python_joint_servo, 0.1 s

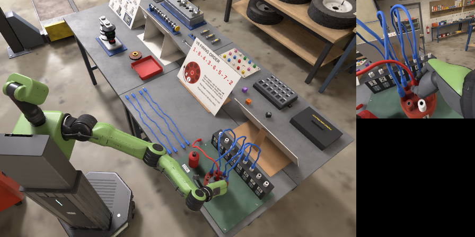R joints 151 110 52 -103 -28, -75 -776 968, 70 0 -72, 3 -100 2, 0, tips 17 42 122, 16 66 125, 6 45 63, -10 43 55. Torso joints 599. Base. Camera -560 -612 2113, 58 2 -81, 4 -100 0
arm.servo_j([2.640, 1.920, 0.907, -1.790, -0.482])
arm.gripper.move(0.000)
arm.move_thumb(0.017, 0.042, 0.122)
arm.move_index(0.016, 0.066, 0.125)
arm.move_middle(0.006, 0.045, 0.063)
arm.move_ring(-0.010, 0.043, 0.055)
torso.move(0.599)
base.move(0.000, 0.000, 0.000)

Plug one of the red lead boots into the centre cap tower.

arm.servo_j([2.632, 1.935, 0.879, -1.778, -0.478])
arm.move_thumb(0.021, 0.075, 0.102)
arm.move_index(0.024, 0.022, 0.102)
